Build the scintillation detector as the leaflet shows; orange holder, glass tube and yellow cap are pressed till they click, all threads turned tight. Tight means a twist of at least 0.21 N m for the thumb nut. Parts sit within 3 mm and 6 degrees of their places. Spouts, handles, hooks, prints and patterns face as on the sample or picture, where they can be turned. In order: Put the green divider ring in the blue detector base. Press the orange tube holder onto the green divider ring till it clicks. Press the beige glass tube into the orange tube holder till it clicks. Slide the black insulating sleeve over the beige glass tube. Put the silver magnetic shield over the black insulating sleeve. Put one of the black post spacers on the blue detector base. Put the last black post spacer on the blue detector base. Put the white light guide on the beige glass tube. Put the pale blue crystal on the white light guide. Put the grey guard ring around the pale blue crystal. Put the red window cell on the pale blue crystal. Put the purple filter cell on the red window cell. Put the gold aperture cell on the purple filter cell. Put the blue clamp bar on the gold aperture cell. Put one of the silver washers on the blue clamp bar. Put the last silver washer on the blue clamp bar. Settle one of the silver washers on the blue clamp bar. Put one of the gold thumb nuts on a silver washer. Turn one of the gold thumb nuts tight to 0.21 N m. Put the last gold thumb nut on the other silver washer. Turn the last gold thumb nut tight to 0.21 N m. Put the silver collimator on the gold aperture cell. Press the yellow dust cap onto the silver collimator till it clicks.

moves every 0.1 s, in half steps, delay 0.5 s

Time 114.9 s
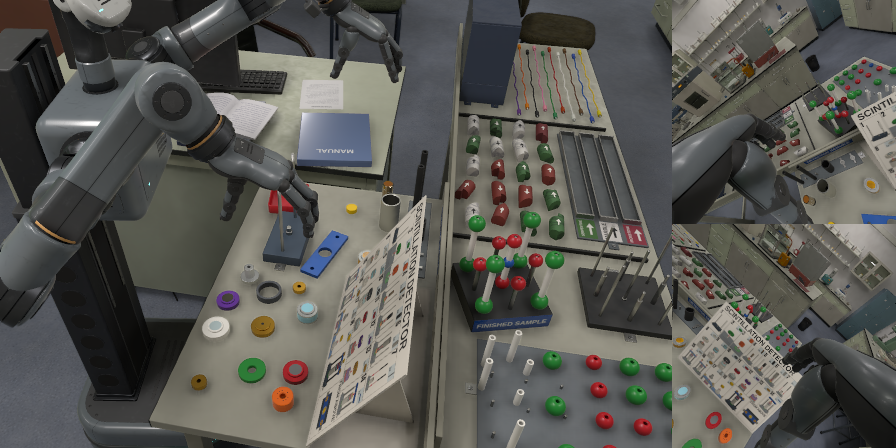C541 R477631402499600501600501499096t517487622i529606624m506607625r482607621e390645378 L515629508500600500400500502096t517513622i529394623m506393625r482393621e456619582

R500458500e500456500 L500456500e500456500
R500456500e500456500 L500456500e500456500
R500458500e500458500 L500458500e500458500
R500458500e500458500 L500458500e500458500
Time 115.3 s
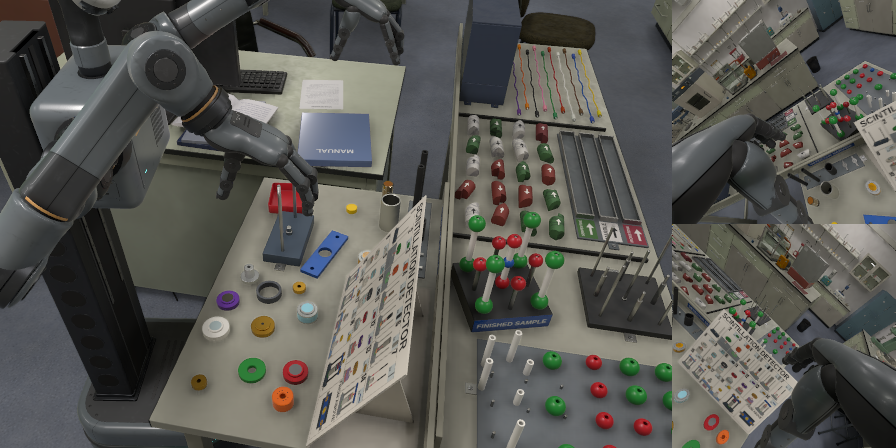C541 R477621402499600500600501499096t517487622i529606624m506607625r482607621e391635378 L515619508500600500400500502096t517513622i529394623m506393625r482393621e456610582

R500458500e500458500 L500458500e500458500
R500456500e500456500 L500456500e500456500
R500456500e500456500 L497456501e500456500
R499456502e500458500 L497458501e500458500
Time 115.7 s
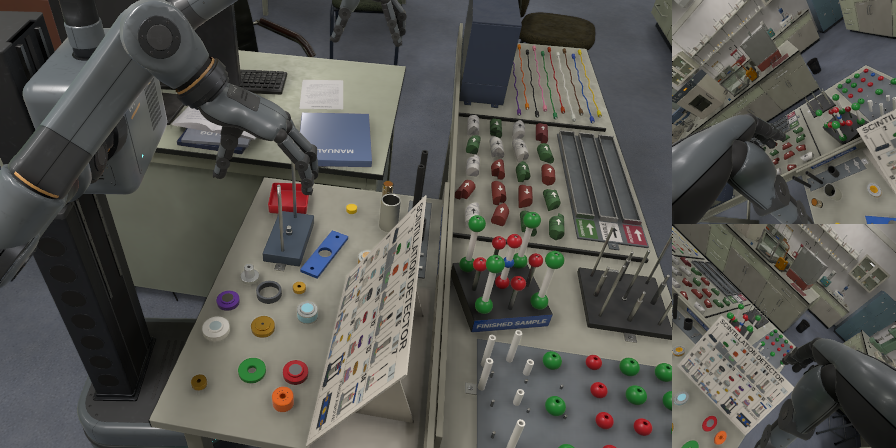C541 R477612402499600501600501499096t517487622i529606624m506607625r482607621e391626378 L515609508500600500400500502096t517513622i529394623m506393625r482393621e456601582

R499460502e500462500 L500460500e500460500
R500462500e500462500 L502462501e500460500
R500464500e498464499 L500464500e501462503
R500470500e497468498 L500470500e501464506
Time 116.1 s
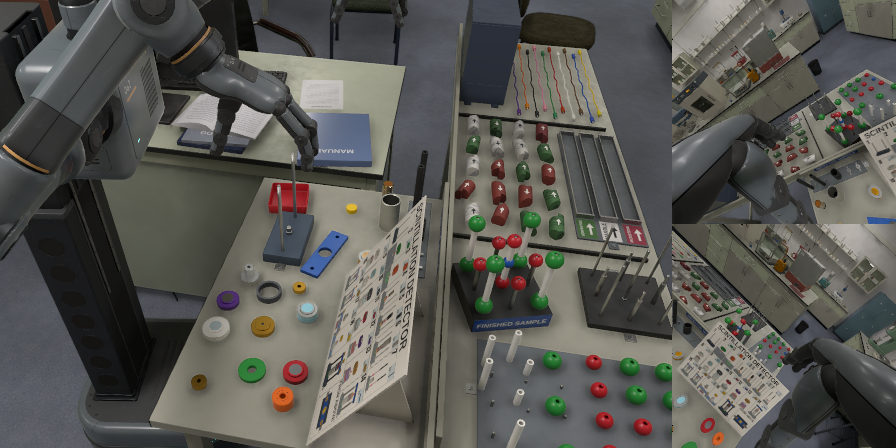C541 R477603402499600501600501499096t517487622i529606624m506607625r482607621e391617378 L516600508500600500400500502096t517513622i529394623m506393625r482393621e456592581

R500482500 L500482500e502476504
hold
hold
R500498500 L500498500
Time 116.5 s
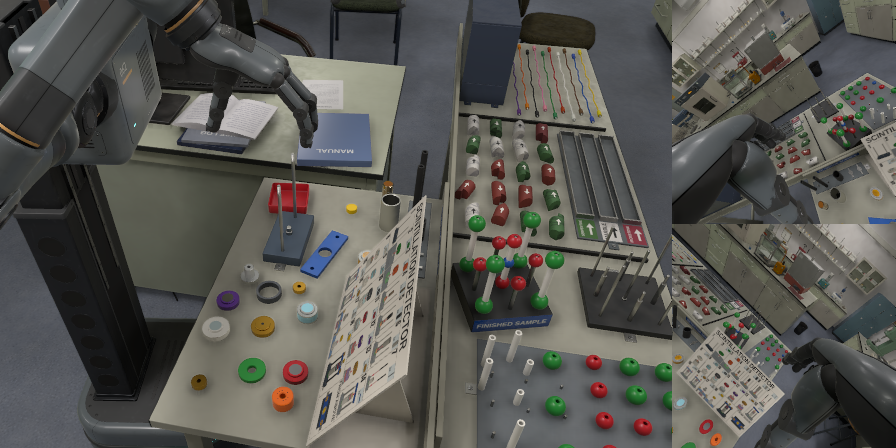C541 R477594402499600500600501499096t517487622i529606624m506607625r482607621e391608378 L515592508500600500400500502096t517513622i529394623m506393625r482393621e456583582

hold
hold
B497500497
B487500488
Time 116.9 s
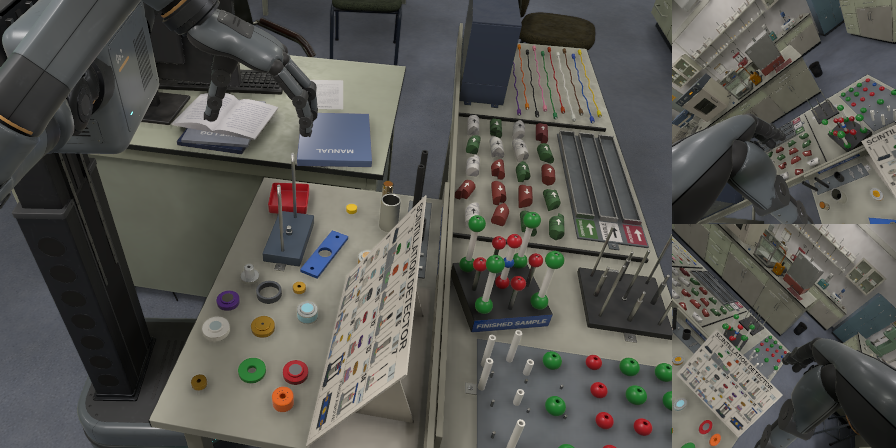C541 R477591402499600501600501499096t517487622i529606624m506607625r482607621e390603378 L515589508500600500400500502096t517513622i529394623m506393625r482393621e456578582

B471501473
R488496497 B457502459
L476490494 B451502453
R472494496 L473488494 B452502456
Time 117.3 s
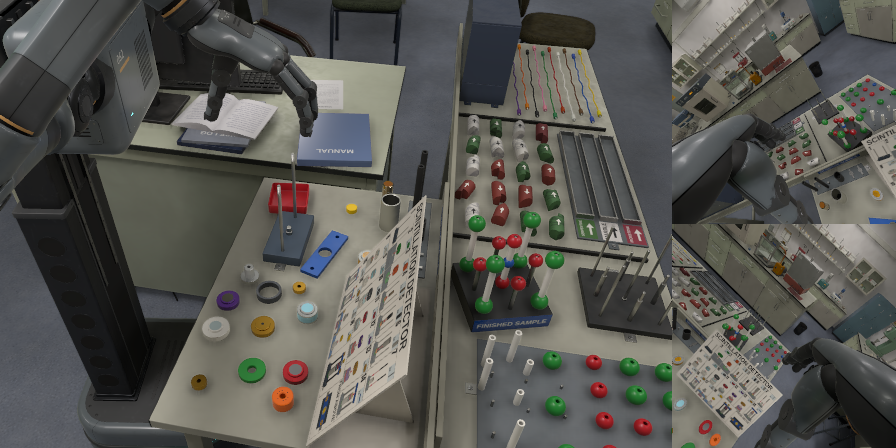C541 R477591402499600501600501499096t517487622i529606623m506607625r482607621e390603378 L515588508500600500400500502096t517513622i529394623m506393625r482393621e456578582

B461501465
B477501480
hold
R536508504 L534514506
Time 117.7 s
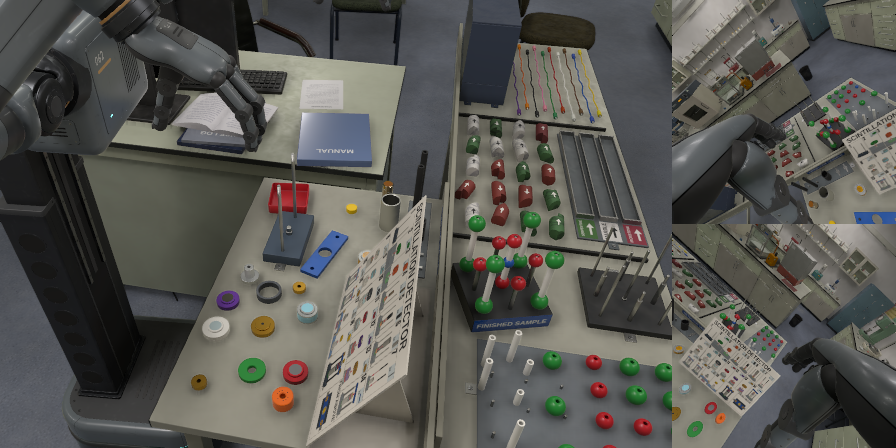C541 R462592396498600500600502492096t517487622i529606623m506607625r482607621e371603378 L508590499499600500400499508096t517513622i529394623m506393625r482393621e451578577

hold
hold
L479490499
hold
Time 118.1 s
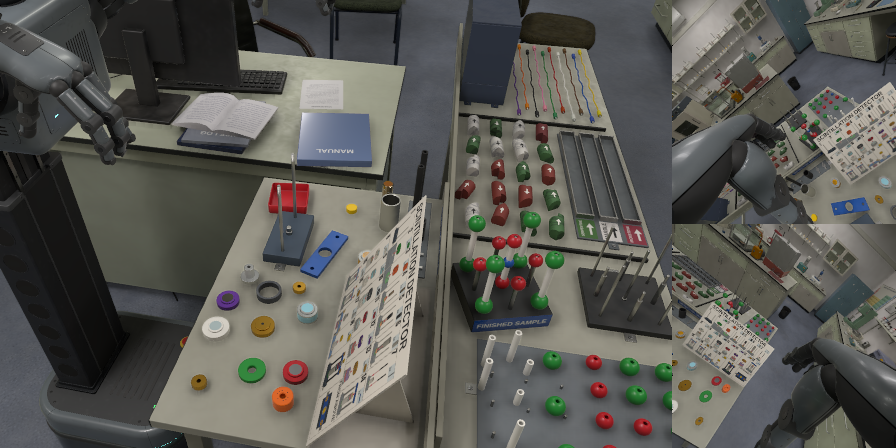C541 R425590387501600501598499481096t517487622i529606623m506607625r482607621e340604379 L482587484502600500402502520096t517513622i529394623m506393625r482393621e441578568

hold
hold
hold
hold
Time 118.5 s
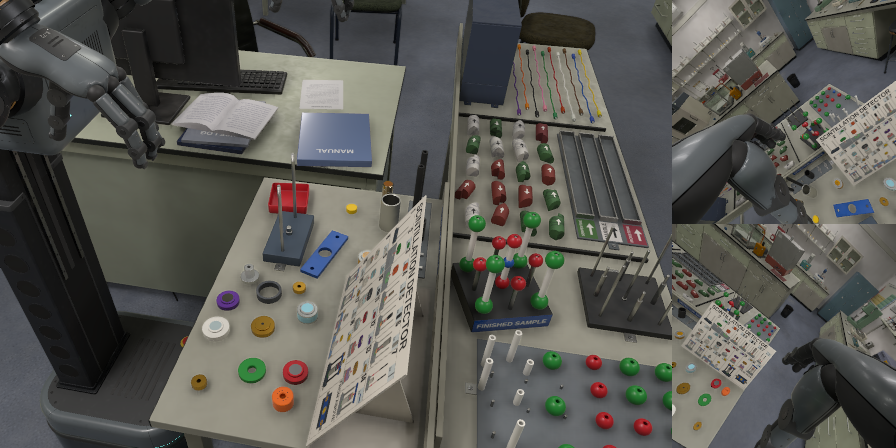C541 R432592388499600501598501482096t517487622i529606623m506607625r482607621e341603379 L488589486500600500402500519096t517513622i529394623m506393625r482393621e441578569

hold
L489498495497500501500
L490502489492502505500
L492508483486504507500
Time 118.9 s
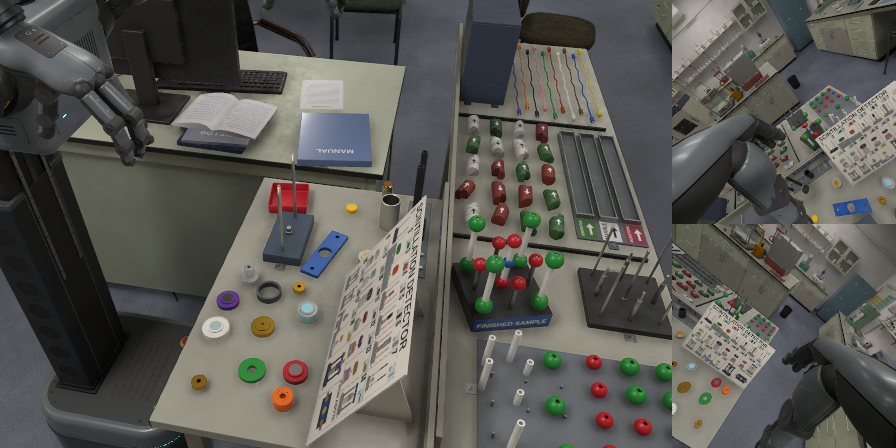C541 R430591388499600501598501482096t517487622i529606623m506607625r482607621e341604379 L487588486500600500402500519096t517513622i529394623m506393625r482393621e441578569

L487512475479506510500e503512509
L480510468473506516500e503514514
L470506462465506520500e506518513
L460502455460506524500e506524516
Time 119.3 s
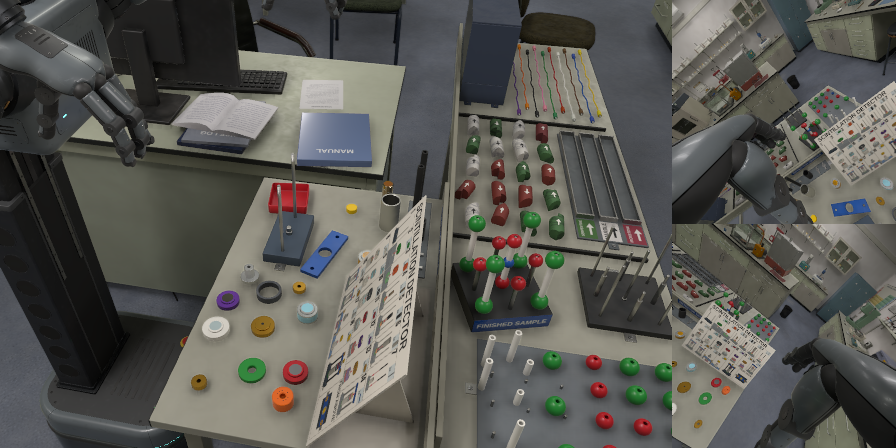C541 R430591388500600501598501482096t517487622i529606623m506607625r482607621e341603379 L485588485500600498402500519096t517513622i529394623m506393625r482393621e441578569

L457498453454504530500e507530519
L454488453449504538500e506534520
L450474456445502545500e505534522
L450458460439498554500e505540525
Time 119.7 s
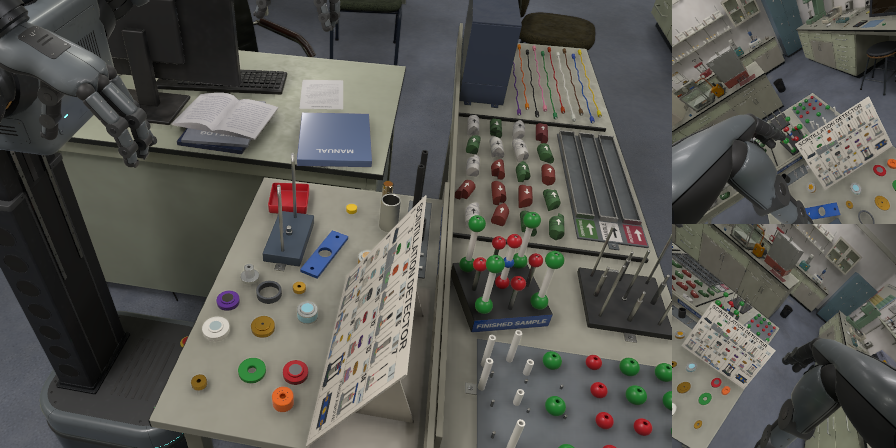C541 R431591388499600501598501482096t517487622i529606623m506607625r482607621e341603379 L482590478489598482403494524096t517513622i529394623m506393625r482393621e442581571

L453442470435496560500e504542527
L461428482433492571500e501548532
L476414496432490580500e499548531
L496404514432488590500e498550529
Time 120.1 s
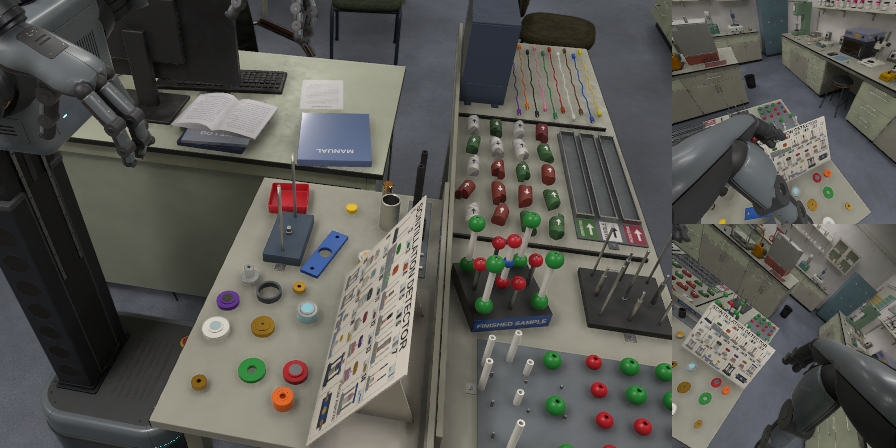C541 R430591388499600501598501482096t517487622i529606623m506607625r482607621e341604379 L471588467466580451407480531096t517513622i529394623m506393625r482393621e444586574

L522402533434486598500e493552536
L550406551434486605500e491554537
L578418567434486612500e489556536
L601444575437488623500e489554531
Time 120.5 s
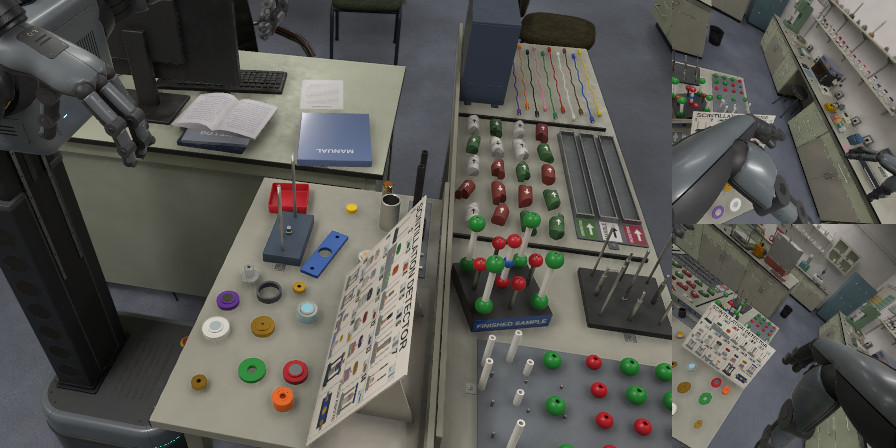C541 R430591388499600501598501482096t517487622i529606623m506607625r482607621e341604379 L461573460442527423422455543096t517513622i529394623m506393625r482393621e444595580

L618480564439494642500e492558516
L623528539441502657500e498562499
L617578511442510670500
L604626491445516674500
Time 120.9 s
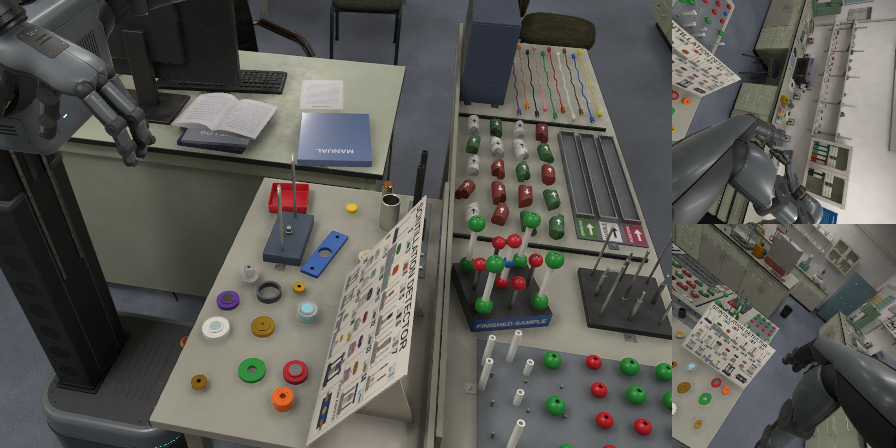C541 R430591388499600501598501482096t517487622i529606623m506607625r482607621e341603379 L468550468460450423459435564096t517513622i529394623m506393625r482393621e443605587

L579664477449516674500
L548692474455512673500
L519688493465504661500e485556493
L505656537480494630500e476536523
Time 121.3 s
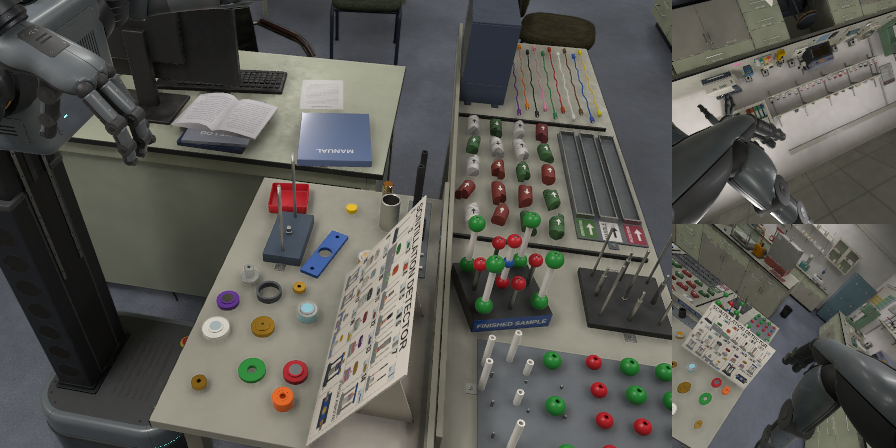C541 R430591388499600501598501482096t517487622i529606623m506607625r482607621e341604379 L496548480541422453522458588096t517513622i529394623m506393625r482393621e441617591

L496618581498488599500e470510550
L483596601511486579500e466496564
L461582597516490567500e465492561
L442578589518496564500e464490555
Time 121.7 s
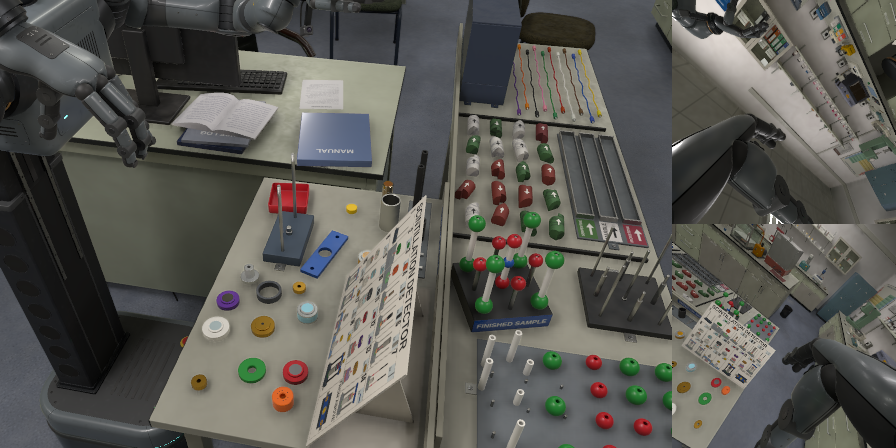C541 R430591388499600501598501482096t517487622i529606623m506607625r482607621e341604379 L512587476592504460535536586096t517513622i529394623m506393625r482393621e441631586

L434582591521496564500e460490555
L449590605519488560500e452500552
L480594616513480549500e448510547
L501590617510474540500e452512538
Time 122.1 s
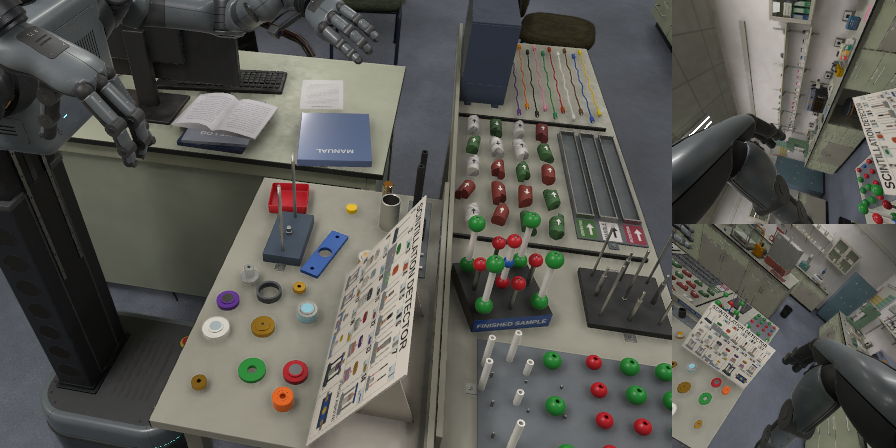C541 R430591388499600501598501482096t517487622i529606623m506607625r482607621e341604379 L509614493570564468495548587096t517513622i529394623m506393625r482393621e435636595

L505580610510472533500e455510533
L496570598509476530500e458508528
L491562584509478527500e460508524
L488552573508480522500e464502522
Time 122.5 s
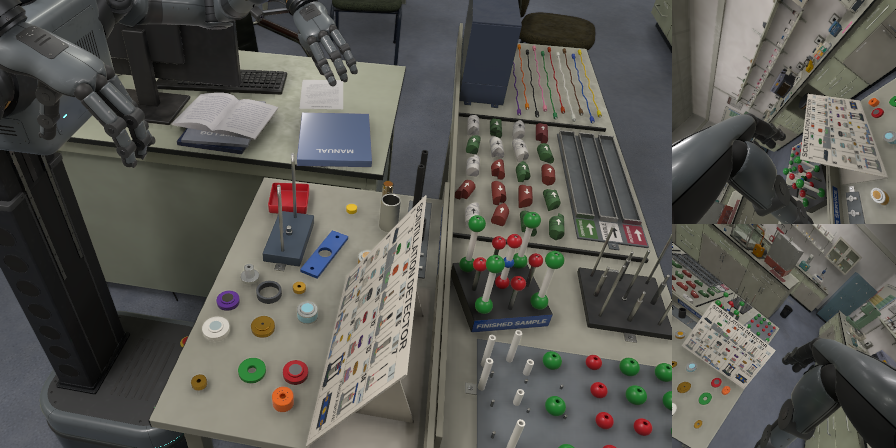C541 R430591388499600501598501482096t517487622i529606623m506607625r482607621e341603379 L497634515537591482472529591096t517513622i529394623m506393625r482393621e425635607

L486544565507484519500e468500520
L487534553506488516500e476498515
L490526541504490512500e482500510
L493518529505492508500
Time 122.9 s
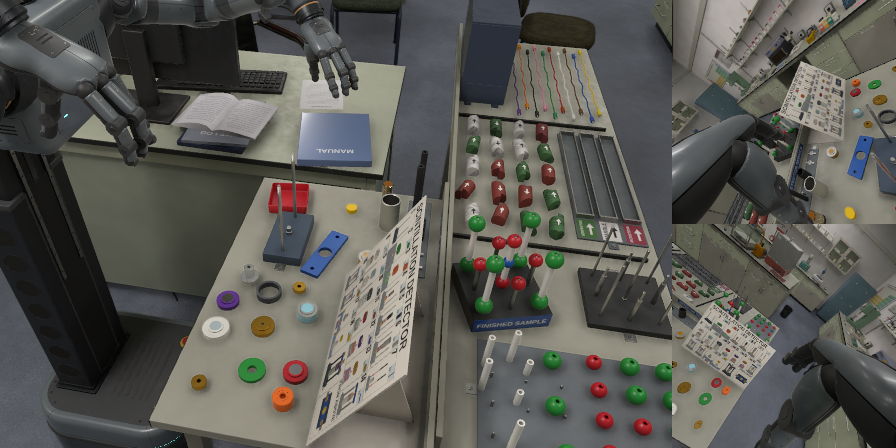C541 R430591388499600501598501482096t517487622i529606623m506607625r482607621e341603379 L496651538516598493450514585096t517513622i529394623m506393625r482393621e415638615

L495512518504496505500
L497504508
hold
hold
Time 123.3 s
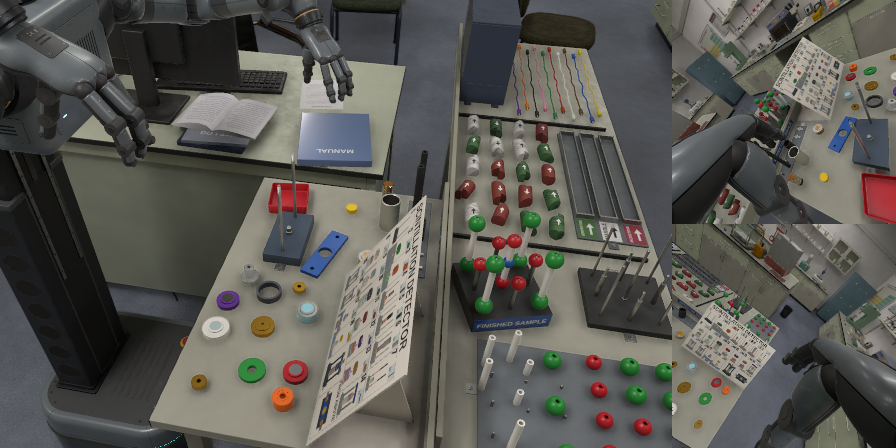C541 R430591388499600501598501482096t517487622i529606623m506607625r482607621e341604379 L493660551503600498439503579096t517513622i529394623m506393625r482393621e408639619

hold
R504506498500498500500
R510520492500496500500
R521540485502492501500e505524496
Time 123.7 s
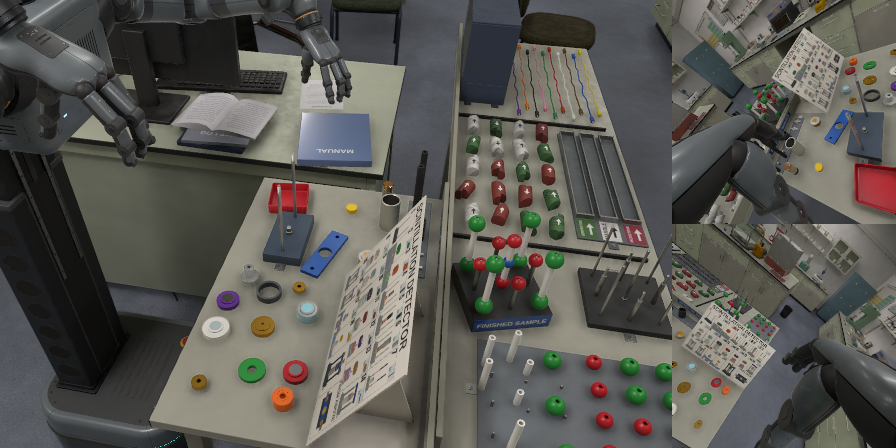C541 R430591388499600501598501482096t517487622i529606623m506607625r482607621e341603379 L492662554500600500437500578096t517513622i529394623m506393625r482393621e406638620

R532562480503488502500e510534495 L500500500
R544582481503482502500e513548494
R551600488501476503500e520556494
R556614498501472503500e521560497
R561624513500470500500e526564500
R564630530501466498500e531566503
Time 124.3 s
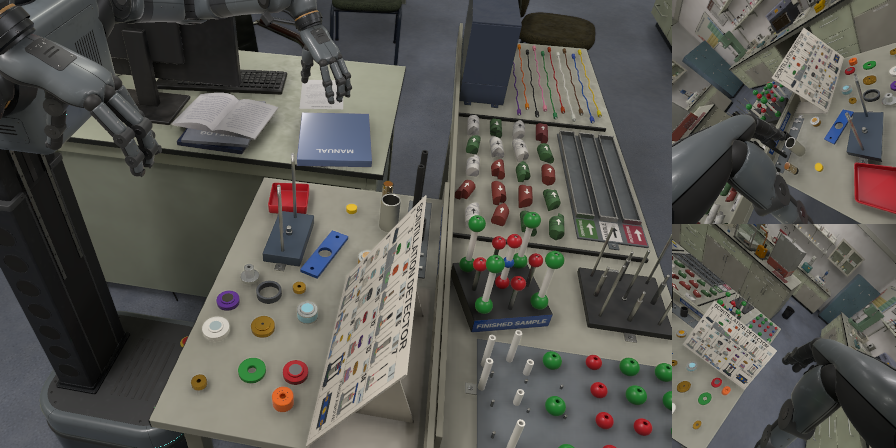C541 R432595387499600501599501485096t517487622i529606623m506607625r482607621e341606379 L492662554500600500437500578096t517513622i529394623m506393625r482393621e406638620

R563626546499462497500e536564507
R558620557499462497500e537560509
R550608566498464496500e536552511
R542592568499468494500
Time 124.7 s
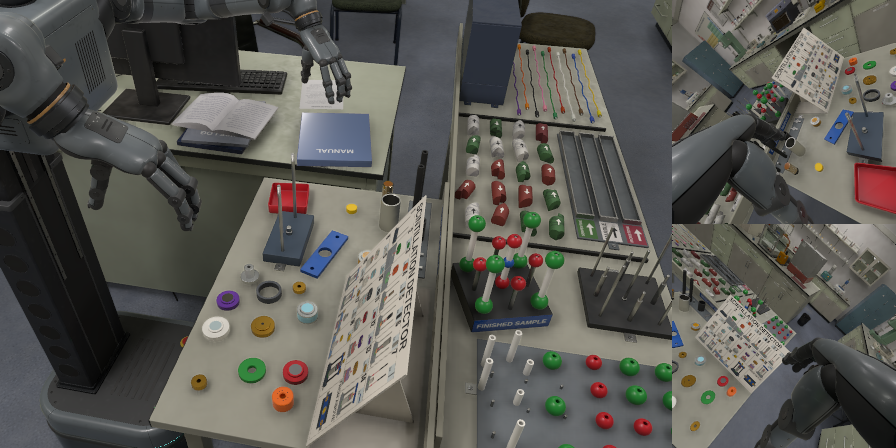C541 R443616384496600502600504502096t517487622i529606623m506607625r482607621e345616378 L492662554500600500437500578096t517513622i529394623m506393625r482393621e406638620

R532570561499472494500
R522548547499480494500
R512528529499488497500
R505512510
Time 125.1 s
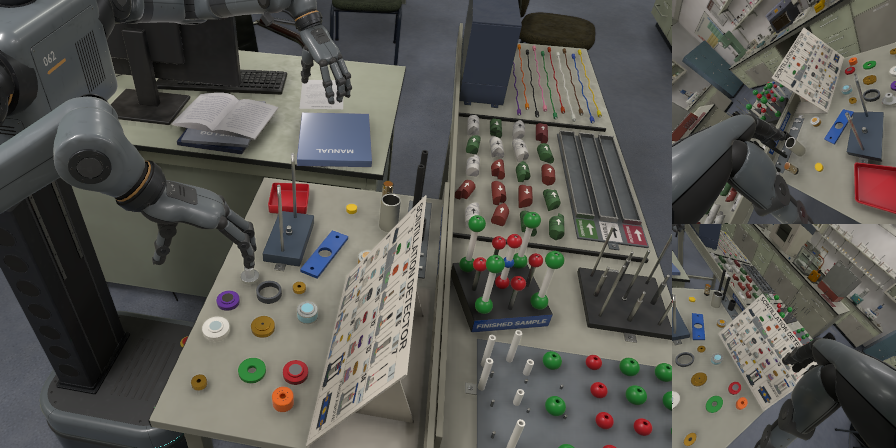C541 R456643393497600502596503528096t517487622i529606623m506607625r482607621e353629379 L492662554500600500437500578096t517513622i529394623m506393625r482393621e406638620

hold
R498500499
hold
hold
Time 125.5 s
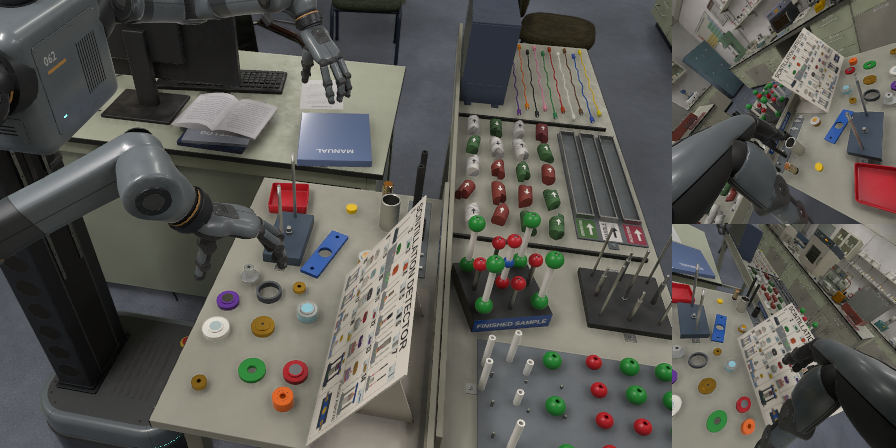C541 R463659405499600500588501547096t517487622i529606623m506607625r482607621e359637381 L492662554500600500437500578096t517513622i529394623m506393625r482393621e406638620

hold
hold
Rr501494501
Rr503467498
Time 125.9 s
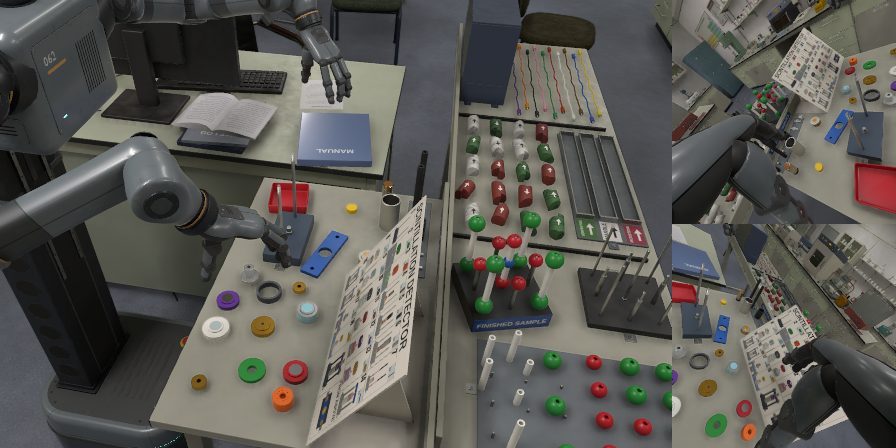C541 R464661407500600500587500549096t517487622i529606623m506607625r482607621e360638382 L492662554500600500437500578096t517513622i529394623m506393625r482393621e406638620

Rr505439475
Rr504445454
Rr502469451
Rr500492472
Rr500498491
Rr500500495
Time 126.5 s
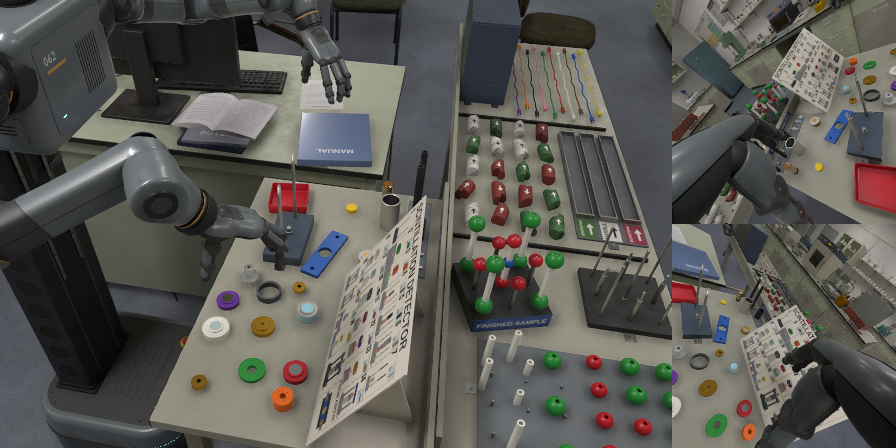C541 R464661407500600500587500549096t517487622i529606623m506607625r484585622e359638382 L492662554500600500437500578096t517513622i529394623m506393625r482393621e406638620

R500510500t500505501i500496501m500495500
R499534502500496500500t500510502i499490501m500489500
R498562503500494500500t500513502i499489501m500488500
R498588503500492500500t500512501i499488500m500488500
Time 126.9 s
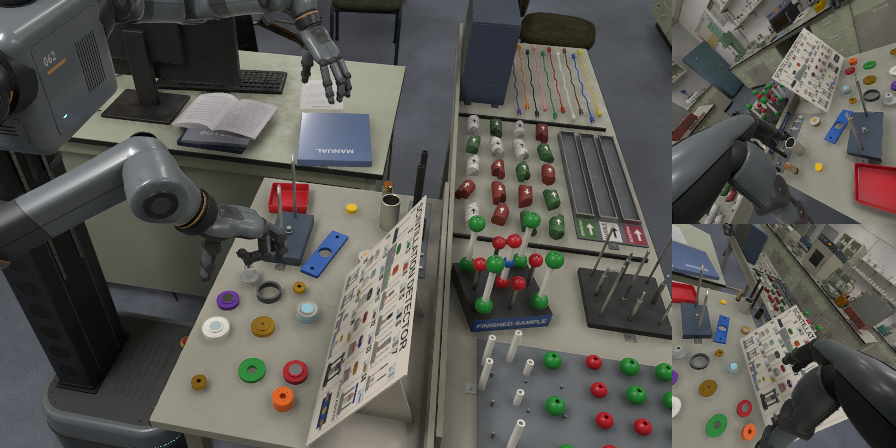C541 R464661407500600500587500549096t517487622i529606623m506607625r487540571e359638382 L492662554500600500437500578096t517513622i529394623m506393625r482393621e406638620

R497604505500490500500i500496500m500495500
R496610507500490500500i500496500m500495500
R497612505500490500500i500497500m500497500
R495612504500490500500t500501498m500497500
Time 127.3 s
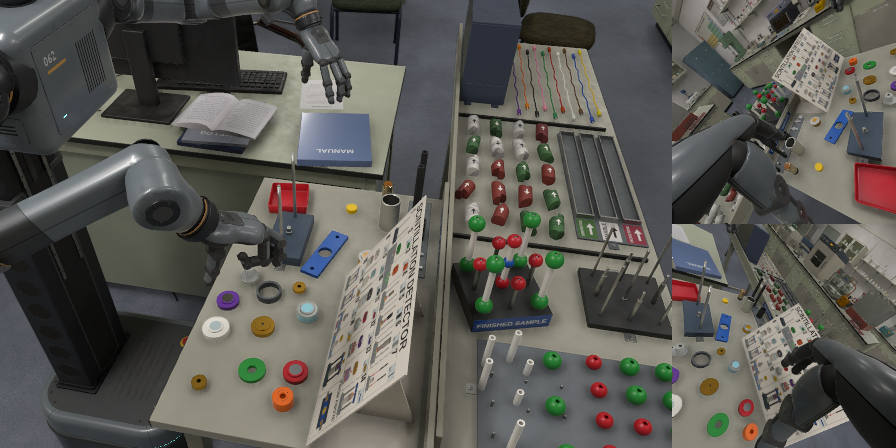C541 R464665407500600500586500550090t517493623i528598625m506599625r487541567e359639382 L492662554500600500437500578096t517513622i529394623m506393625r482393621e406638620

R497610505500490500500t500504500i500494500m500494499r500500499
R497610505500490500500t500499500i500499500m500499500r500499500
R497610505500490500500t499500500i500501500
R497608505500492500500t500499500
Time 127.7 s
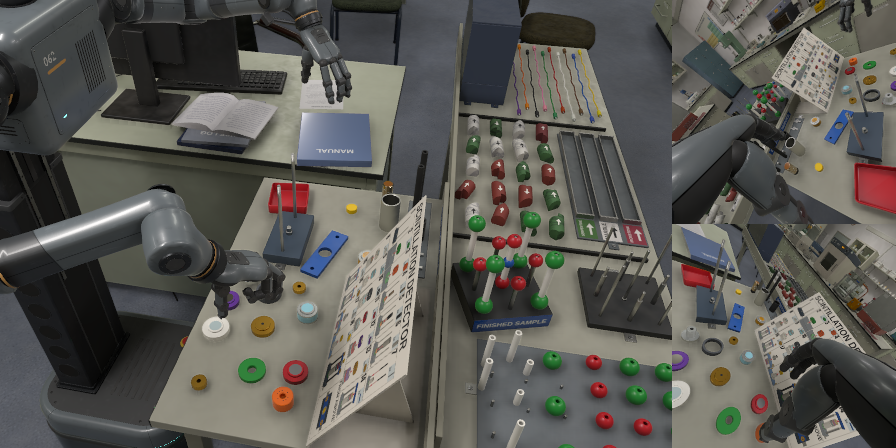C541 R463687408500600500583500556070t517504625i528591625m506591625r487541567e357646385 L492662554500600500437500578096t517513622i529394623m506393625r482393621e406638620

R497594505501494498500
R498574503501496498500r500501500
R499548502
R500520500
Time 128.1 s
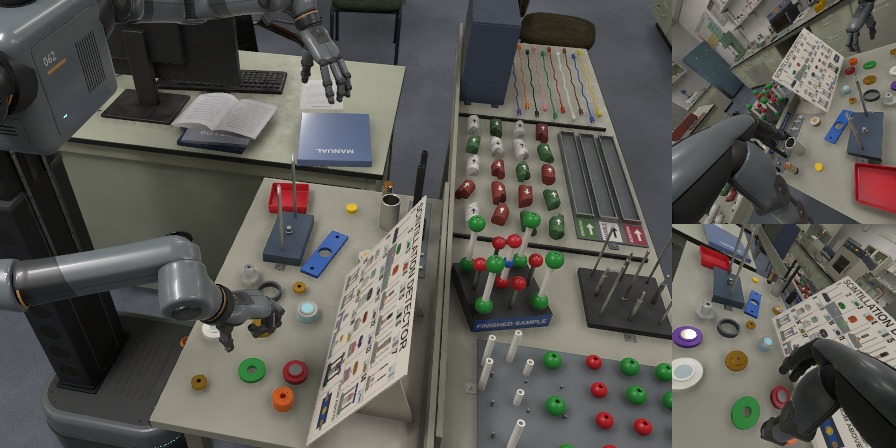C541 R462712409499600501578500562065t517505624i527586625m506587624r487540567e357654389 L492662554500600500437500578096t517513622i529394623m506393625r482393621e406638620

hold
hold
hold
hold
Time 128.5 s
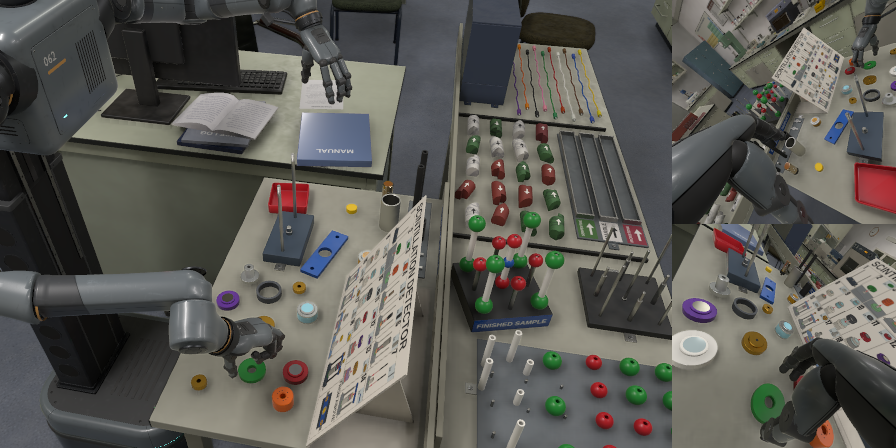C541 R462730410500600501576499565067t517504624i527588625m506588625r487540567e359661394 L492662554500600500437500578096t517513622i529394623m506393625r482393621e406638620

R500502500
R498506499
R497510501
R499512502499498502500
R500512500
R501512498500500500500
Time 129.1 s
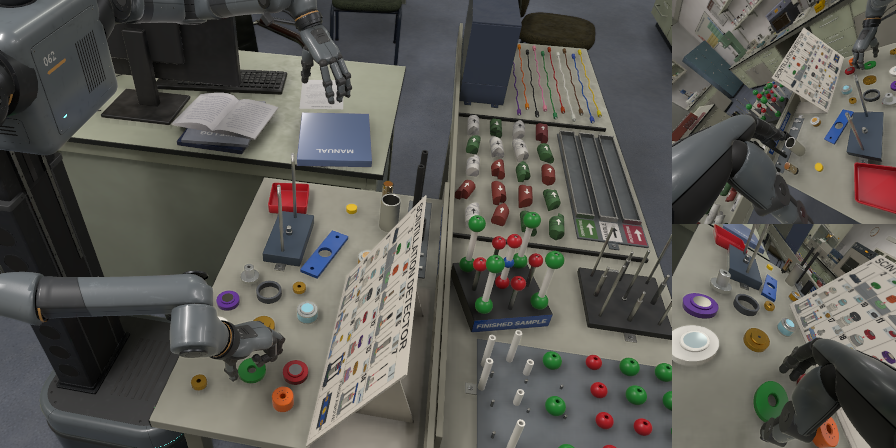C541 R462731410500600501576499565067t517504624i527588625m506588625r487541567e360662395 L492662554500600500437500578096t517513622i529394623m506393625r482393621e406638620

R500512500
R499510502
R500510500
R498512499
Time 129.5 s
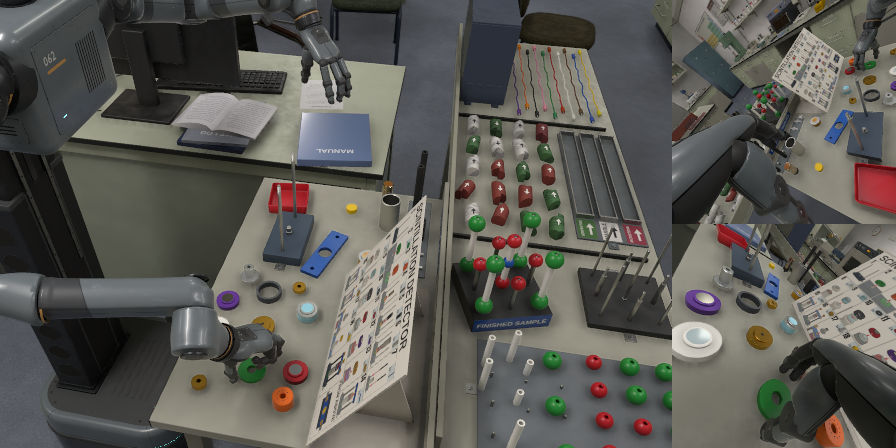C541 R462734410499600501575500566067t517504624i527588625m506588625r487541567e360662396 L492662554500600500437500578096t517513622i529394623m506393625r482393621e406638620

R498500499t500504500i500497500m500498500r500500499
Rt500512500i500494500m500495500r500500497
Rt501518499i499491500m500492499
Rt501517499r500500497
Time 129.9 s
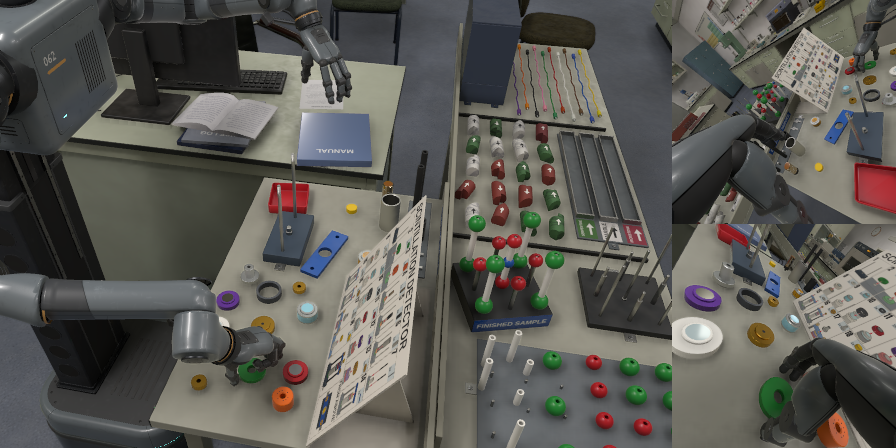C541 R462735410500600501575499566067t517504624i527588625m506588624r487541567e361663396 L492662554500600500437500578096t517513622i529394623m506393625r482393621e406638620

Rr500500497
Rt501513498i499488499m500489499r500500497
R501500503t500504499i499492499m500492500r500500497
R503500507t500496500i500497500m500497501r500500497
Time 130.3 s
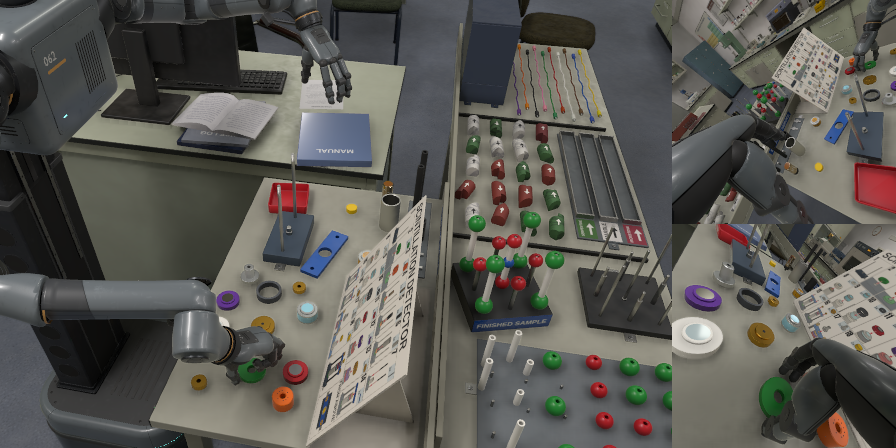C541 R462735410499600501575500566059t517510624i527584625m506584624r487541565e361663396 L492662554500600500437500578096t517513622i529394623m506393625r482393621e406639620

R503502507t500497500m500500501r500501498
R502500504r500500501
Rr500500504
Rr500499505
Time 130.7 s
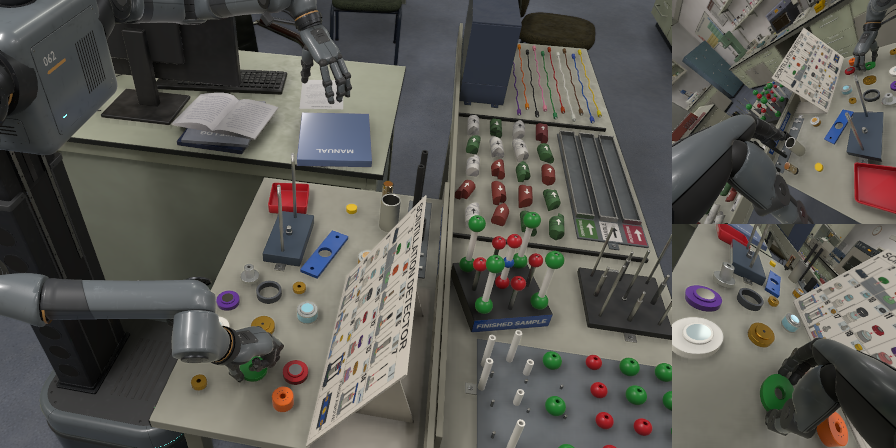C541 R462735410499600501575500566046t517517624i527580625m506579624r487541561e361663396 L492662554500600500437500578096t517513622i529394623m506393625r482393621e406638620

hold
Rt500505500i500498500m500499500
Rt501509499i500496499m500497499r500501499
Rt501513498i500495499m500496498r500500497
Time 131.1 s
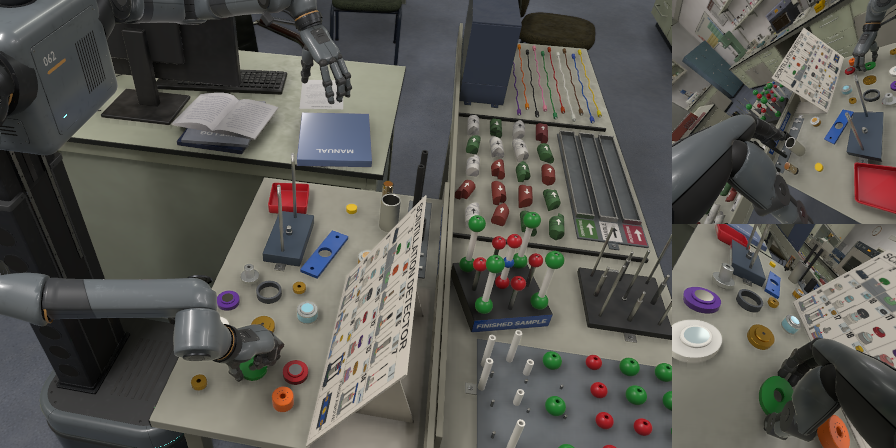C541 R462735411500600501575500566049t517513624i526579625m506578625r487541560e361663397 L492662554500600500437500578096t517513622i529394623m506393625r482393621e406638620

Rm500495499r500500497
R500488504t501512499i499493500m500494499r500500497
R500468512500502500500r500500497
R494456534500506500500
R487456568500508500500r500501497
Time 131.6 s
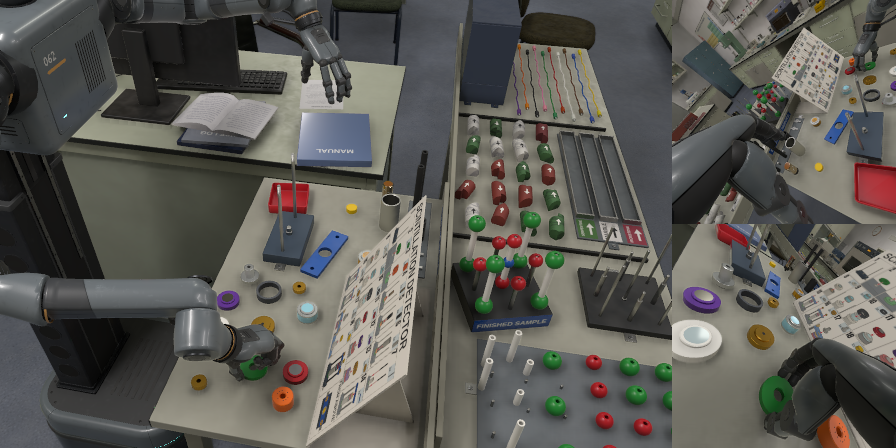C541 R462735411500600501575500566048t517514624i526579625m506578625r487540564e361663397 L492662554500600500437500578096t517513622i529394623m506393625r482393621e406638620

R482462593500510500500
R482470605500512500500
R483480608500514500500r500501499
R484484609500514500500
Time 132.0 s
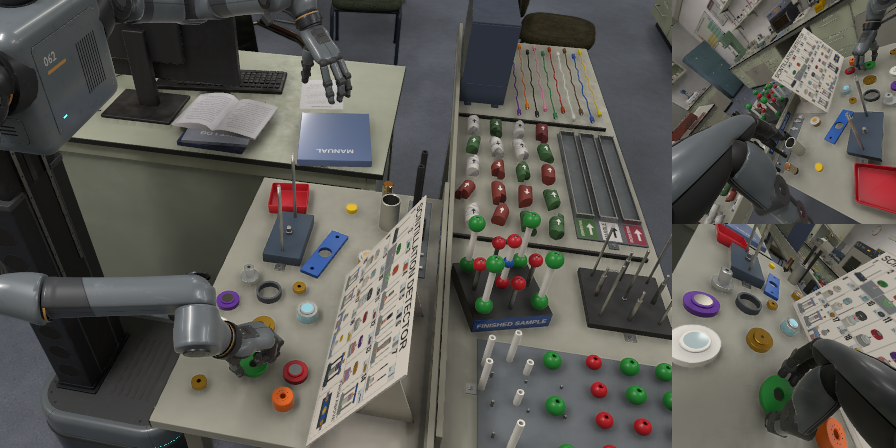C541 R462732412499600501576500565046t517515624i526578625m506577624r487541560e360662396 L492662554500600500437500578096t517513622i529394623m506393625r482393621e406638620

R482486610500514500500
R482486610501514498500
R483486608501514498500
R484486609500512500500
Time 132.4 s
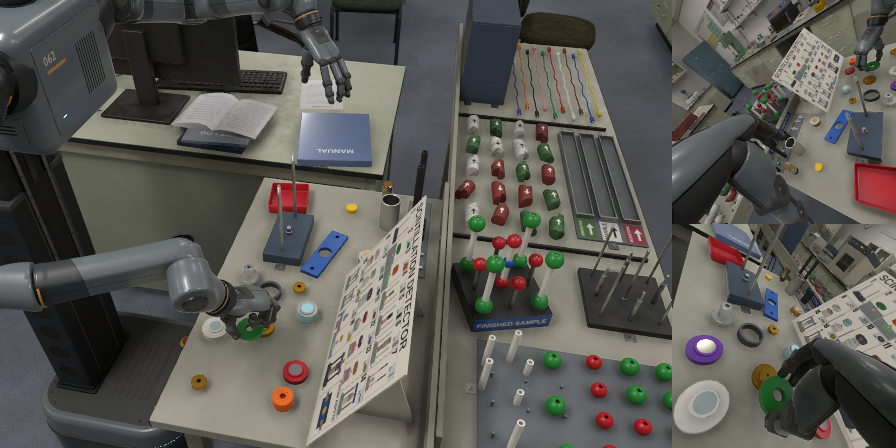C541 R459724430499600501580500560046t517515624i526578625m506577624r487542557e355665397 L492662554500600500437500578096t517513622i529394623m506393625r482393621e406638620

R487488608500512500500
R490488611500514500500
R496490609500514500500
R500490610500514500500
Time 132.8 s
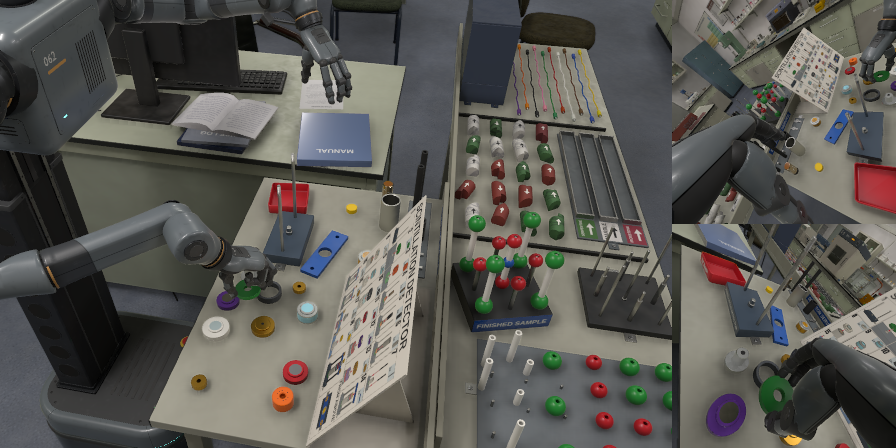C541 R455721453500600501586500551046t517515624i526578625m506577624r486542557e353673407 L492662554500600500437500578096t517513622i529394623m506393625r482393621e406638620

R515490605500516500500
R540490597500516500500e563508572
R565496576500516500500e593488536
R587504542501516498500e610470502
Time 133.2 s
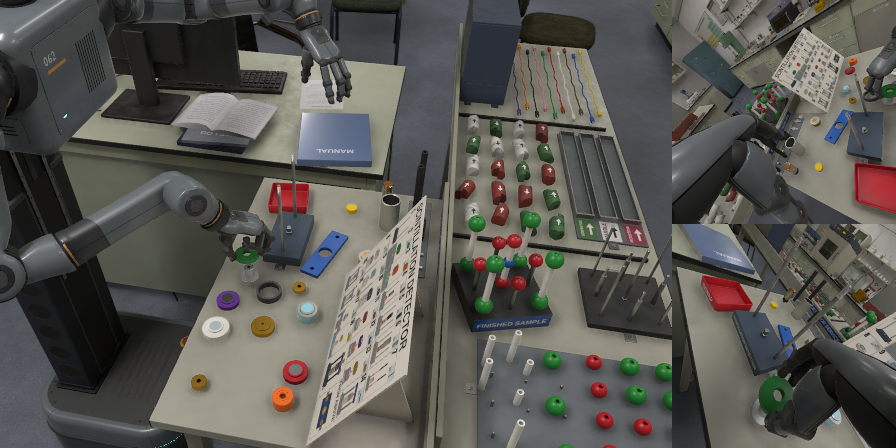C541 R453718477500600501591500542046t517515624i526578625m506577624r486542557e355681421 L492662554500600500437500578096t517513622i529394623m506393625r482393621e406638620

R585514512501512498500e593468493
R562526497502508501500e558476492
R533526493e529484492
R512512493501502498500e510494492
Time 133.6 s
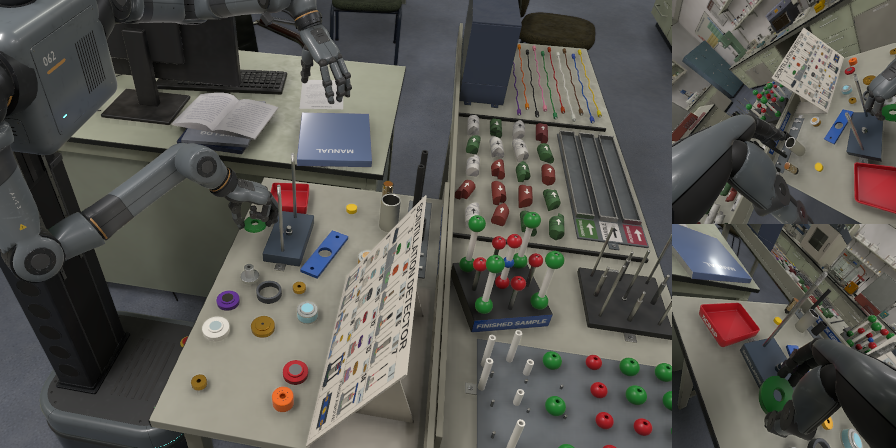C541 R457716499499600501595500531046t517515624i526578625m506576624r486542557e365685437 L492662554500600500437500578096t517513622i529394623m506393625r482393621e406638620

hold
hold
hold
R499504497502500501500
